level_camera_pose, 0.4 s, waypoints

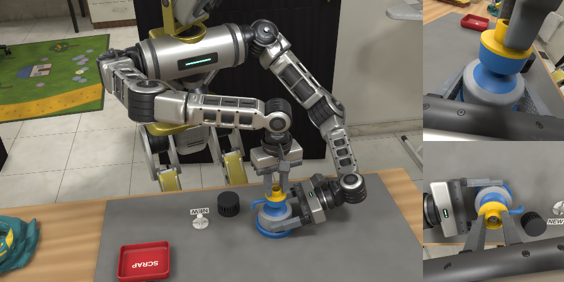R 109 734 825, 0 100 0, -96 0 -30, 26. L 102 818 825, -95 29 -7, -8 0 100, 84. Base. Camera 866, -4 58 82, 100 6 0
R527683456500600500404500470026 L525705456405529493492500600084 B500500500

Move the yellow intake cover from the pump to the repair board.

R525675455500600500404500471000 L525705456405529493493500600074
